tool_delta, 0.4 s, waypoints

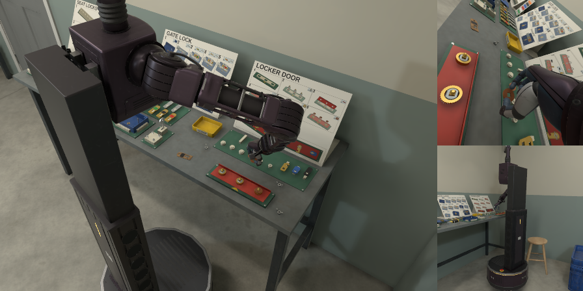R 134 940 923, 1 100 1, -41 -1 91, 13, tips 14 21 91, 15 55 92, 5 37 54, -8 35 48, -18 34 44. Base. Camera 1803, 0 68 73, 100 0 0

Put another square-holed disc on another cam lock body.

R531483500500501423487t500502498i501495498m500500501r500500500l500500500 B500500500
